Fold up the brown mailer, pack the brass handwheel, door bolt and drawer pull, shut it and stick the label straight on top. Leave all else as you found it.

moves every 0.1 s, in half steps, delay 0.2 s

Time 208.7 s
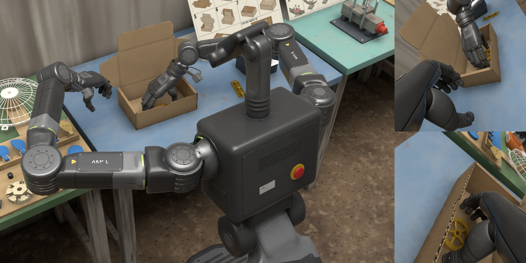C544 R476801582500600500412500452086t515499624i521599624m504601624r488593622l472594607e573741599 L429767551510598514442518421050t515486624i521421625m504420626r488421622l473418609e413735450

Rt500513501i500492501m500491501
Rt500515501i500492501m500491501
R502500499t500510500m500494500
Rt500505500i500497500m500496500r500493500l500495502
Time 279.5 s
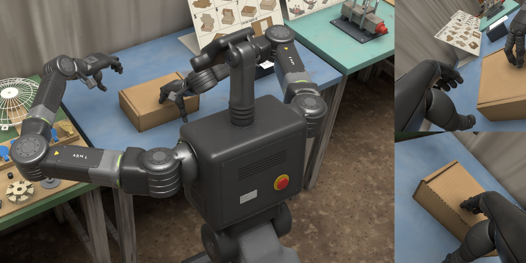C544 R486785563496600505433494574096t515488623i521604625m504607625r487607621l472604602e570736589 L436765575527591533443542430060t515491625i521415625m504416626r488416622l473413609e401744469

R502458499e504470499 L535498515484514517500t500490500i500511500m500512500r500511500l500512500
R502444501m500500501e503466497 L544500517479518522500t500490500i500512500m500513500r500512500l500512500
R506448507501500502500t500503501i500497501m499498500r500497500l500498501e508474498 L542506516479518522500t500490500i500512500m500513500r500512499l500512500
R514466538506502507500t500508502i500491501m499492500r500491500l500494503e538490504 L539514514479518522500t500489500i500512500m500513500r500513499l500512500
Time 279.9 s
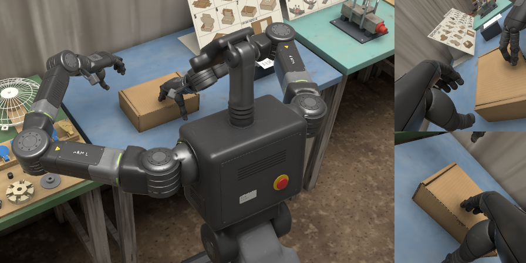C544 R486780563497600504432495573096t515488623i521604625m505605626r487607621l472604602e570732589 L440765577522595524435532431045t515484625i521424625m504425626r488423622l473422609e403740477

R529486575513504511500t500511501i500489500m500490499r500488500l500492504e572508507 L535522513479518522500t500489500i500513500m500512500r500513500l500512500
R540498593518504514500t500512500i500490499m500489499r500488500e595514505 L533524514479518522500t500488499i500506499m500506499r500505500l500505500
R546500593519504516500t500510500i500491500m500489500r500488500l500495502 L528526511481516522500t500494499i500505499m500504499r500504500l500504500
R552500592519504516500t500511500i500488500m500488500r500488500l500492503 L518516505489510513500t500495500i500503500
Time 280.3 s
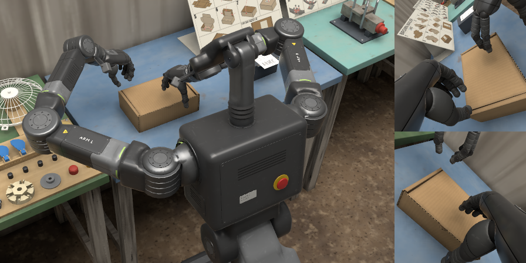C544 R489774572493599509434488574086t515495625i521595626m504597626r487598621l472599605e578731589 L446769579510599509424513436020t515473625i521437626m504439626r488438622l473436609e407736487

R557500586519504516500t500512500i500488500m500488500r500488500l500488503 Lt500498499i500501500m500501500
R562498583519504516500t500511500i500489500m500488500r500488500l500485502 Lt501489496i500505498m500503499
R567500577519504516500t500510500i500489500m500488500r500488500l500487500e604520470 L499498498500500500500t500498500i500501500m500501500
R574502573521504515500t500509500i500495500m500495500r500495500l500490499e603518461 Lt500493498i500504499m500502499
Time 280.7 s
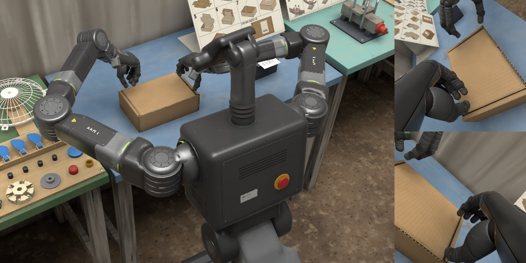C544 R499774592483596523438471573057t515510625i521580625m504582625r487582621l472588609e599735587 L450773581500600500419500442008t515465624i521442625m504443625r488441622l473440609e411734494

R579500568519504516500t500508500i500495500m500495500r500496500l500497500e601518452 Lt501488496i499506498m500503499
R585500562519504516500t501506499i500495499m500497499l500497500 Lt500504502i500498501m500498501
R588500555519504516500t500501500i500498500m500498500
R594502547519504516500t500504499i500497500m500499500 Lt500507502
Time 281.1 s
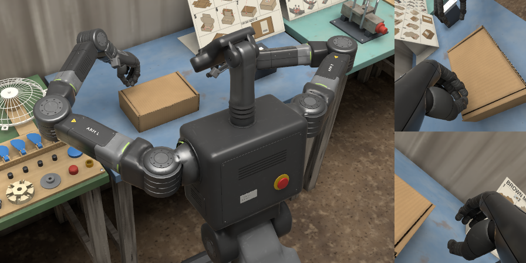C544 R514775608473589537444455569035t515522625i521571626m504572625r487572622l473574609e621740579 L449773581500600500419500442000t515456622i521446624m504445624r488442622l473440609e411734494

R597502542519504516500t501513497i500494499m500497500 L499498498
R600502533519504516500t499500500i500501500m500499500
R602500526519504516500t499496501
R604500517518504514500
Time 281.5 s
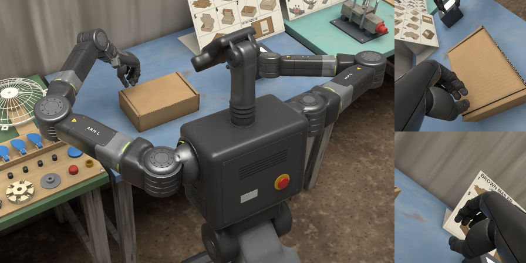C544 R536775620464578551453438563020t516531623i521564625m504568625r487570622l473572609e644742559 L450773581500600500419500442006t515464624i521443625m504442626r488442622l473440609e411734494

R604502509518504514500
R604502501521504515500e544490419
R606502494521504515500e537496417
R604502486519504516500
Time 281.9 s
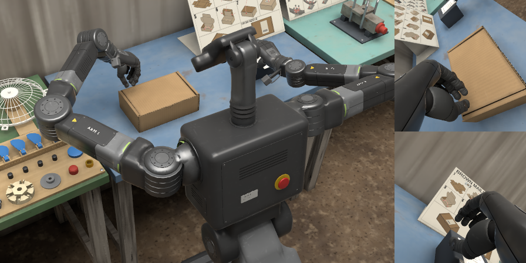C544 R559775623459567562461426555029t515525624i521569625m504569625r487570622l473572609e655738541 L450772581500600500419500442006t515464624i521443625m504442626r488442622l473440609e411734495

R594504480516504514500
R558500484511502509500
R519498493
hold
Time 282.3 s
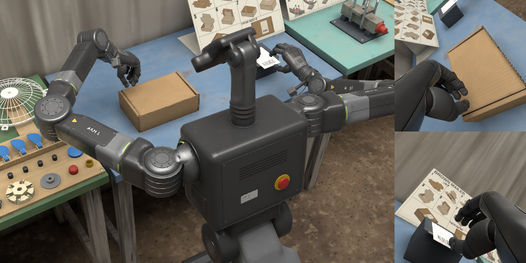C544 R578776621455555571470416546029t515525624i521569625m504569625r487570622l473572609e659738528 L450772581500600500419500442006t515464624i521443625m504442626r488442622l473440609e411734495

hold
hold
hold
R499496496 L499498496
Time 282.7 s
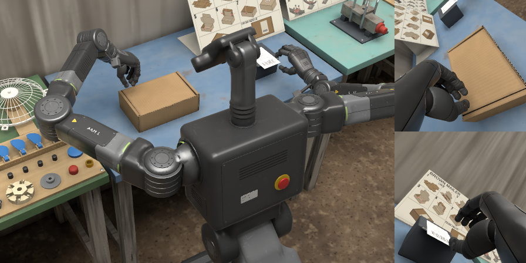C544 R580776620454553571472415545029t515525624i521569625m504569625r487570622l473572609e659737527 L450773581500600500419500442006t515464624i521443625m504442626r488442622l473440609e411734495

R496496495
hold
L499498496
R499496498
hold
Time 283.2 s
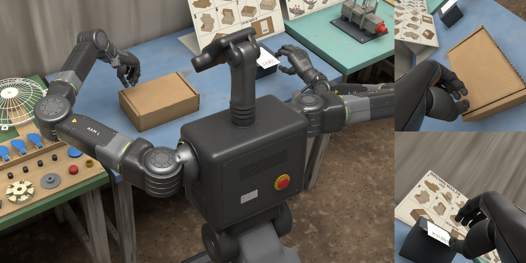C544 R580776620454553571472415545029t515525624i521569625m504569625r487570622l473572609e659737527 L450773581500600500419500442006t515464624i521443625m504442626r488442622l473440609e411734495

R501506498502500501500
R501524498505500505500
R498538499510500506500
R493540504510500506500
R487532512510500506500
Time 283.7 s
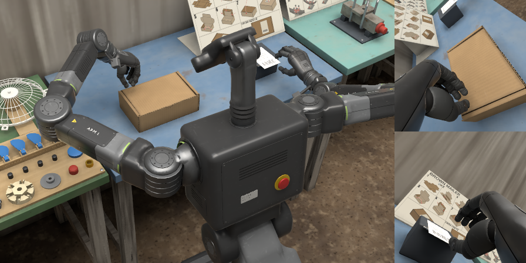C544 R580778620454551572473414543029t515525624i521569625m504569625r487570622l473572609e659738528 L450773580500600500419500442006t515464624i521443625m504442626r488442622l473440609e411734494

R481522522510500506500
R480510524507500504500
R485502521
R490498515
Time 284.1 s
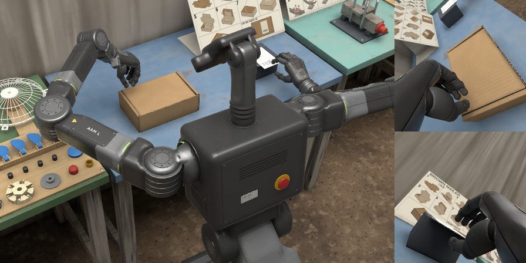C544 R577785624451543576477410536029t515525624i521569625m504569625r487570622l473572609e654741542 L450773581500600500419500442006t515464624i521443625m504442626r488442622l473440609e411734494

R491496511
R492496508
hold
hold
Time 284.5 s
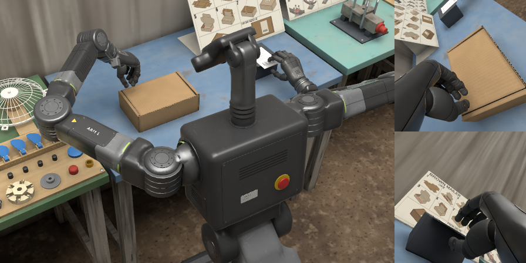C544 R575786627451542576477409536029t515525624i521569625m504569625r487570622l473572609e653741544 L450773580500600500419500442006t515464624i521443625m504442626r488442622l473440609e411734494

R499496498
Rt500505500i500495500m500496500r500495500l500495500
hold
Ri500495500m500495500r500495500l500495500
Rt500504500i500495500m500495500r500495500l500495500
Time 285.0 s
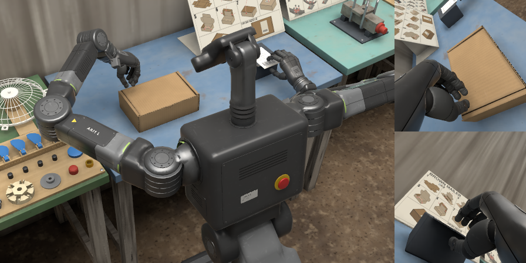C544 R575786628451542576477409536024t515527624i521566625m504567625r487567622l473569609e653741545 L450773580500600500419500442006t515464624i521443625m504442626r488442622l473440609e411734494

Ri500495500m500495500r500495500l500495500
Rt500504500i500495500m500495500r500495500l500495500
Rt500504500i500495500m500495500r500495500l500495500
Rt500504500i500495500m500495500r500495500l500495500
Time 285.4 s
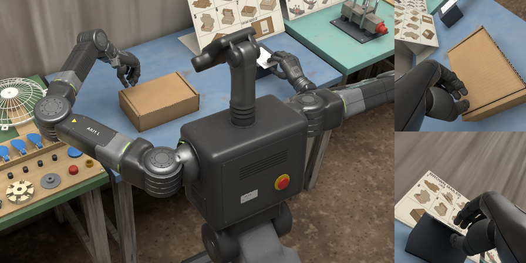C544 R575786628451542576477409536013t515532624i521560625m504560625r487561622l473563609e653741545 L450773580500600500419500442006t515464624i521443625m504442626r488442622l473440609e411734494

Rt500504500i500494500m500495500r500495500l500495500
Rt500504500i500494500m500495500r500495500l500495500
Rt500504500m500495500r500496500l500496500
Rt500502500m500500499r500495500l500495500
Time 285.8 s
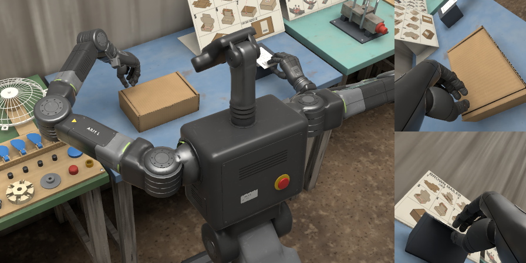C544 R575786628451542576477409536003t515536624i521554626m504555625r487555622l473557609e653741545 L450773580500600500419500442006t515464624i521443625m504442626r488442622l473440609e411734494

Rt501507498i500496498m500500499r500495500l500495500
Rt501510497i500495498m500499499
hold
Rt501510497i499494498m500497499r501497499l500499500
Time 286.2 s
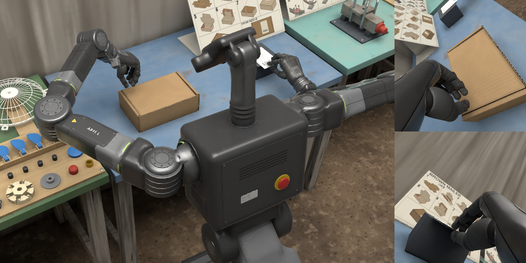C544 R575786628451542576477409536001t515537625i521552626m504553625r487550622l472551609e653741545 L450773580500600500419500442006t515464624i521443625m504442626r488442622l473440609e411734494

hold
Rr501497498
Ri500494498
R499496496
R502492493r500498499
R504488491
R505484488
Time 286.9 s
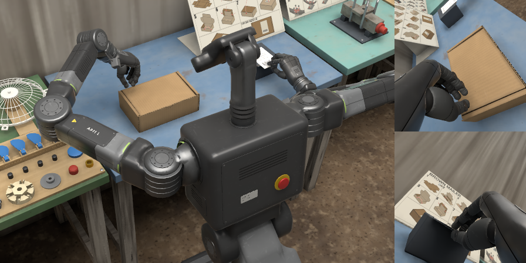C544 R575785628451542577477409535000t515538625i521551626m504552625r487550622l472549609e653741545 L450773580500600500419500442006t515464624i521443625m504442626r488442622l473440609e411734494

R506484486
R506484486
R502474493
R499456498
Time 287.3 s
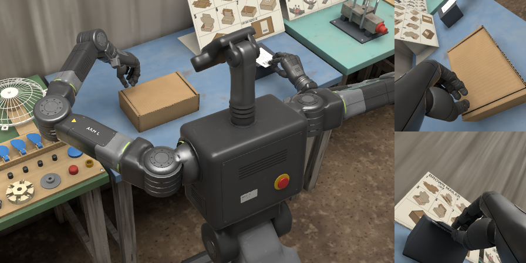C544 R576783627451542576477409536000t515539624i521551626m504552625r487549622l472549609e654740542 L449773581500600500419500442006t515464624i521443625m504442626r488442622l473440609e411734494

R499442498
R499436498e513502465
R482444495
R450456493
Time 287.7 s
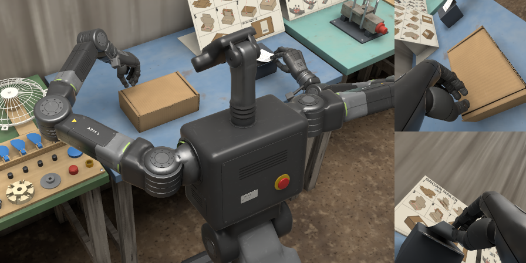C544 R576776626451542576477409536000t515540624i521551626m504552625r487548621l472549609e656739537 L450773581500600500419500442006t515464624i521443625m504442626r488442622l473440609e411734494

R425466491
R414470490
R413472486
R416476481500502500500
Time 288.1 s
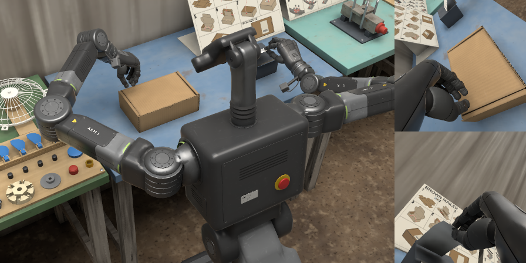C544 R565766625451542576477409536000t515540624i521551626m504552625r487548621l472549609e654740541 L449773580500600500419500442006t515464624i521443625m504442626r488442622l473440609e411734494

R417478477
R416480473
R418482473
R417484471e439502571
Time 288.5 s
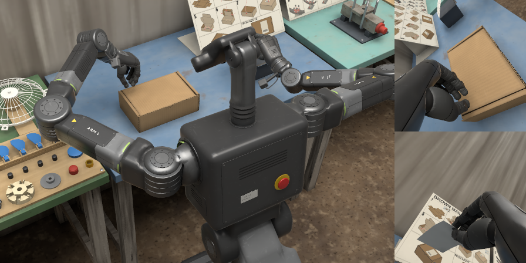C544 R547761622452543577478410536000t515540624i521551626m504552625r487548621l472549609e647742555 L450773580500600500419500442006t515464624i521443625m504442626r488442622l473440609e411734494

R416486467e428502571
R418490464502502499500e420502572
R419494460e415504569
R420494460e411506562
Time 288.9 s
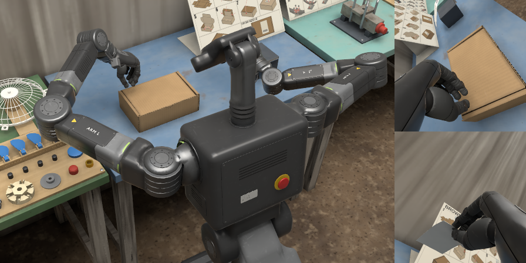C544 R532759618452542577478409536000t515540624i521551626m504552625r487548621l472549609e637742566 L449773581500600500419500442006t515464624i521443625m504442626r488442622l473440609e411734494

R424496457e407512553
R425500454e403512547
R427502452e397512541
R426506450500502500500e394516535
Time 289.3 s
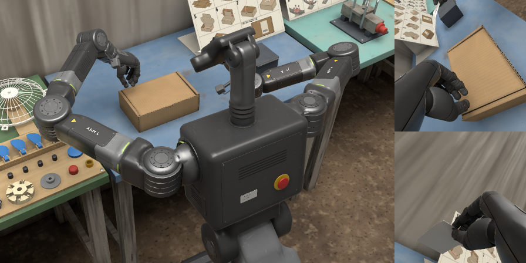C544 R515758610453542577478409536000t515540624i521551626m504552625r487548621l472549609e619743580 L449773581500600500419500442006t515464624i521443625m504442626r488442622l473440609e411734494

R429506447e393522525
R431510444e393524519
R434512441e395526510
R437514438e395528502
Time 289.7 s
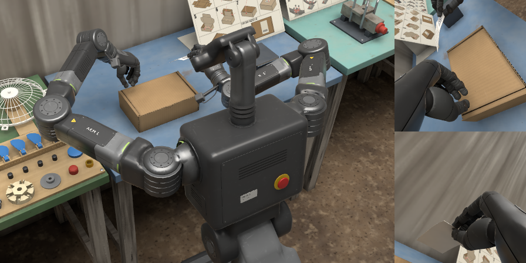C544 R497760598453542578478409536000t515540624i521551626m504552625r487548621l472549609e591748588 L449773580500600500419500442006t515464624i521443625m504442626r488442622l473440609e411734494

R441514437e401530494
R445518436500502500500e408548484
R457514450e435550481
R481506474
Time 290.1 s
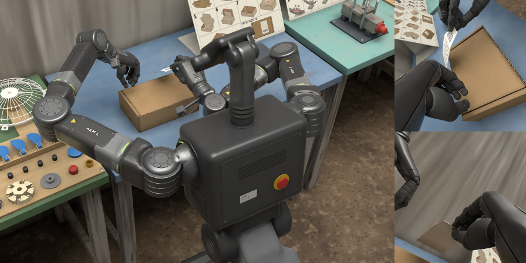C544 R485763588454542578478409536000t515540624i521551626m504552625r487548621l472549609e575753589 L449773580500600500419500442006t515464624i521443625m504442626r488442622l473440609e411734494

hold
hold
hold
hold
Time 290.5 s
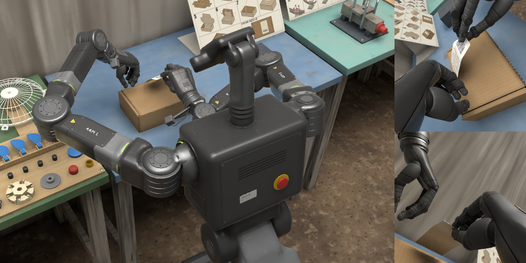C544 R479765581454542578479409536000t515540624i521551626m504552625r487548621l472549609e566759586 L449773580500600500419500442006t515464624i521443625m504442626r488442622l473440609e411734494

R502498499
R504500501
hold
hold
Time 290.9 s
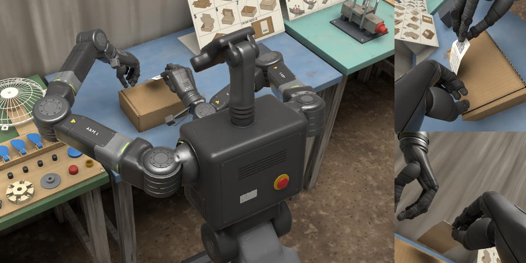C544 R479765581454542578479409536000t515540624i521551626m504552625r487548621l472549609e566759586 L449773580500600500419500442006t515464624i521443625m504442626r488442622l473440609e411734494

R502498499
hold
R500498500
R495504497500510500500e483526490
R493512496500518500500e468546480
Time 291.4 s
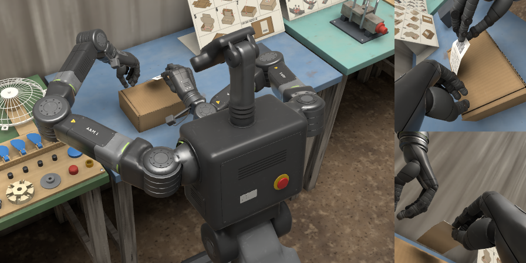C544 R480765582454542578478409536000t515540624i521551626m504552625r487548621l472549609e567759586 L449773580500600500419500442006t515464624i521443625m504442626r488442622l473440609e411734494

R495520495500514500500e478548479
R499522496e498538486
R505524495e509540487
R509526489e512546484
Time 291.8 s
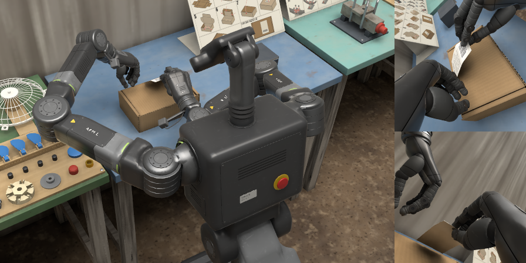C544 R478768581461542582481409538000t515540624i521551626m504552625r487548621l472549609e562766583 L449773580500600500419500442006t515464624i521443625m504442626r488442622l473440609e411734494

R509528489e516548481
R508528490e516548477
R508528490e518548476
R508524490e516544477
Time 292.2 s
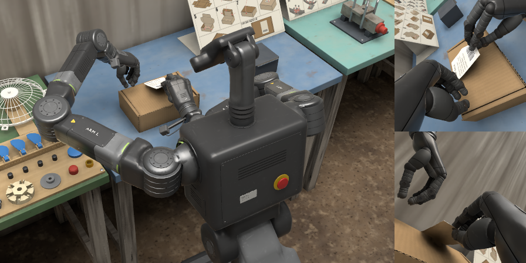C544 R480775579461542582482409538000t515540624i521551626m504552625r487548621l472549609e566778579 L449772580500600500419500442006t515464624i521443625m504442626r488442622l473440609e411734494

R505514495e510526485
hold
hold
hold
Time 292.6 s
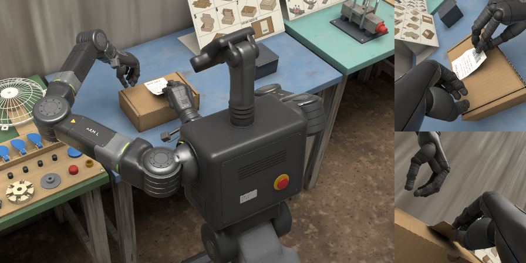C544 R480779578461542582482409538000t515540624i521551626m504552625r487548621l472549609e568784576 L449773580500600500419500442006t515464624i521443625m504442626r488442622l473440609e411734494

R506498498500498500500 L523498515500502500500
R507498496500496500500e518510497 L545500529499506502500
R510498497500494500500e523516494 L556502539499506502500
R510498497500494500500e523514494 L556504539499506502500
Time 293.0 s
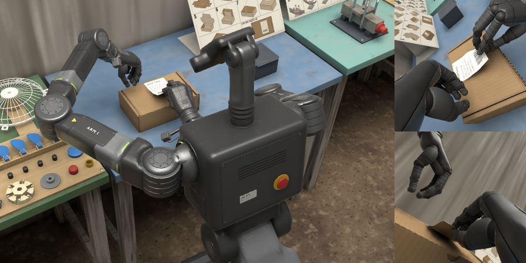C544 R481779578460542582481409538000t515540624i521551626m504552625r487548621l472549609e568784576 L452773582500600500418500443006t515464624i521443625m504442626r488442622l473440609e412734496

R506498498501496502500 L553508535499506502500
L551514534501506502500
L543528530501506502500
L533536522501506502500
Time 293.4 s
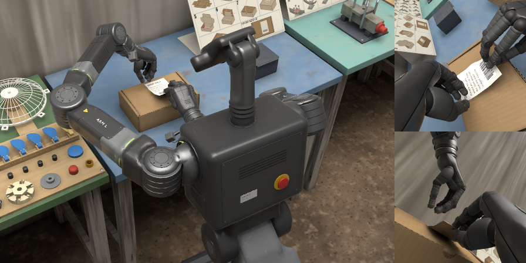C544 R482779578457542580480409537000t515540624i521551626m504552625r487548621l472549609e572786574 L463775590498600498416498447006t515464624i521443625m504442626r488442622l473440609e419734506

L520526511
hold
R501496496 L501498498
L501498498500500500500
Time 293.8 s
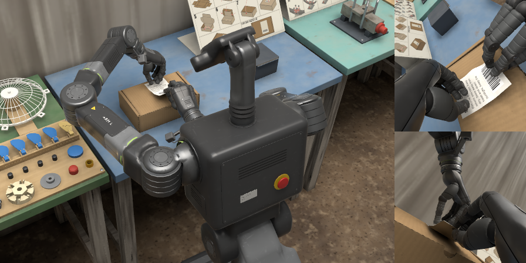C544 R482779578457542580480409537000t515540624i521551626m504552625r487548621l472549609e572786574 L469780594497600499414497449006t515464624i521443625m504442626r488442622l473440609e424737512

L501498498
hold
L499504498
L499512498
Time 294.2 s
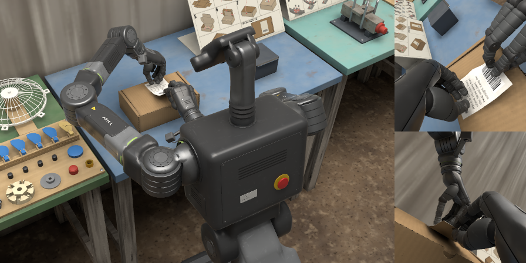C544 R482779577457542580480409537000t515540624i521551626m504552625r487548621l472549609e572786574 L469781594497600498414497449006t515464624i521443625m504442626r488442622l473440609e425737512

L501516498e501502502
L501514498
L501514498
L499518498
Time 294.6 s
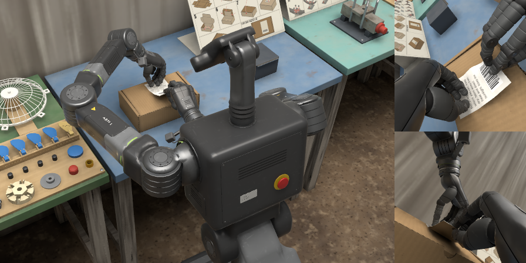C544 R482779577457542580480409537000t515540624i521551626m504552625r487548621l472549609e572786574 L469783594497600498414497449006t515464624i521443625m504443625r488442622l473440609e424738512

L499520498
hold
Li500498501m500498501
Ri499494498m500497499
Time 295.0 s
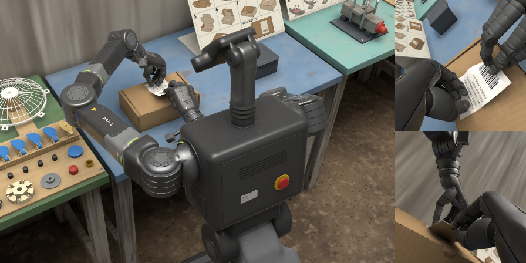C544 R482779577457542580480409537000t515540624i521551626m504552625r487548621l472549609e572786574 L470783594498600499414498449005t515464624i521444625m504444625r488442622l473440609e424738512

Rt501506498i499496498 Li500497501m500497501
Rt500502499i500498499m500499499 L499516496
Rt500499500i500501500m500501500r500501500l500501500 L499514496t500499500i500496501
R506496492495498497500t500499500i500502500m500502500r500502500l500502500
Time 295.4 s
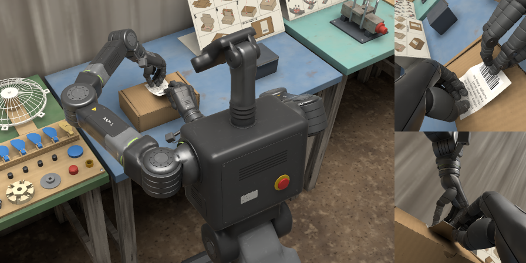C544 R482779577457542580480409537000t515539624i521551626m504552625r487548621l472549609e572786574 L470783594498600499414498449005t515464624i521444625m504443625r488442622l473440609e424738512

R510496485493498496500t500498500i500502500m500503500r500503500l500503500 Lt500499501m500497502
R515494477490496494500t500499499i500503500m500503500r500503500l500503500
R515492473490496494500t499496499i500507500m500506500r500507500l499507500e506514490 L499514498i500496501
R517492472490496494500t499494499i500510500m500507500r500508500l499511500e506520486 L498514499t497500500
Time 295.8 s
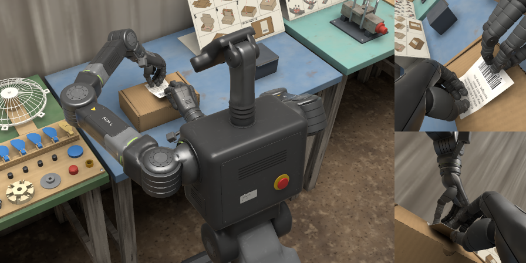C544 R482780576458546578478411540003t516535625i521553625m504554625r487550621l473551609e573787574 L469783594498600499414497449005t516463625i521443625m504443625r488442622l473440609e424738512

R517492472490496494500t499494499i500507500r500509500l500508500e504522484 Li500497501
R515492473490496494500r500507501l500507500e502520485 Lt495502500
R513494473493498496500t499498499e502518483
R510496483495500497500t500501500e501512489 Lt496503500
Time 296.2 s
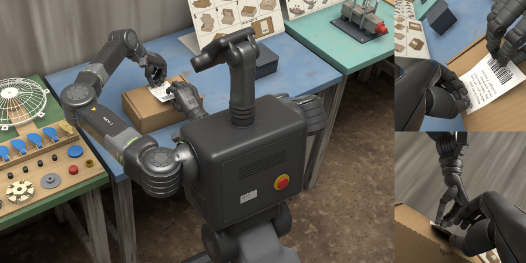C544 R485779571457554573473416546019t515528624i521562625m504562625r487561621l472562609e574791572 L470783594498600499414498449004t516462625i521442625m504442625r488442622l473440609e424738512

R503500497498500499500t500503500
Lt498503500i500498501
Rt500502500 Lm499498501
Lt499502500
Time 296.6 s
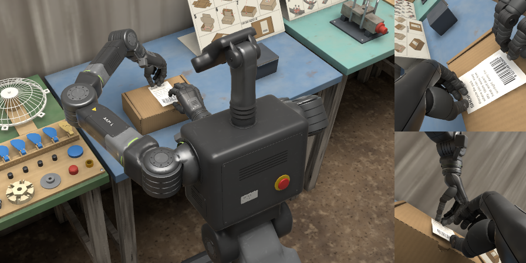C544 R487779569458556571472417548017t515530624i521562625m504562625r487563622l472565609e574792570 L470783594498600499414498449006t514463624i521442625m504443625r488442622l473440609e425738512

Lt500502500
hold
R498498501 Lt501501500m500498501
hold
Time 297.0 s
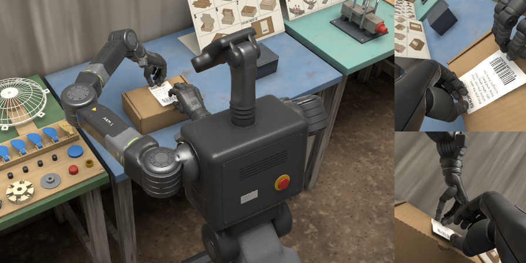C544 R487779569458556571472417548016t515531624i521562625m504562625r487563622l472565609e574792570 L470783594498600499414498449007t513465624i521443625m504443625r488442622l473440609e425738512

Lt502499500
R499500498
hold
R518496503502500501500 Lt500499500
R551488513507502504500
